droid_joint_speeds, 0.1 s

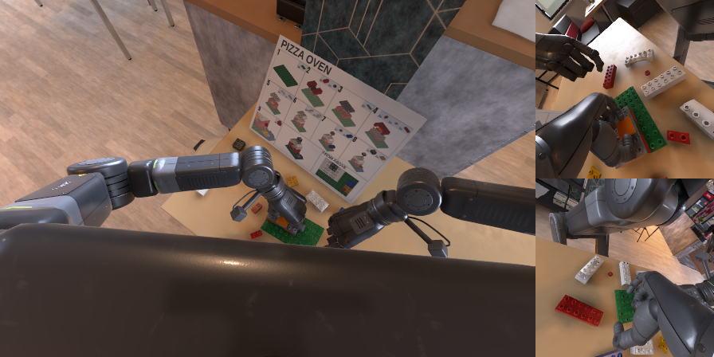R joints 52 66 -97 130 85 -49 -67, 160 -170 94, 0 0 -100, -50 86 0, 37, tips 15 11 113, 15 83 114, 6 43 75, -10 40 66, -21 39 59. L joints 38 24 -81 106 64 -64 -43, 213 -27 39, 0 7 -100, 44 89 6, 16, tips 17 -25 107, 17 -67 108, 6 -44 66, -10 -41 59, -22 -41 54. Torso joints 344. Base. Head 5 66. Camera 54 4 692, 39 4 -92, 9 -100 0

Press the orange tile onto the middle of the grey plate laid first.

[0.00, 0.00, 0.00, 0.00, 0.00, 0.00, 0.00, 0.61, 0.000, 0.000, 0.000, 0.000, 0.000, 0.000, 0.000, 0.000, 0.000, 0.000, 0.000, 0.000, 0.000, 0.000, 0.000, 0.00, 0.03, 0.07, -0.07, 0.22, -0.01, -0.04, 0.87, 0.000, 0.000, 0.000, 0.000, 0.000, 0.000, 0.000, 0.000, 0.000, 0.000, 0.000, 0.000, 0.000, 0.000, 0.000, 0.000, 0.000, 0.000, 0.00, 0.00, 0.00]
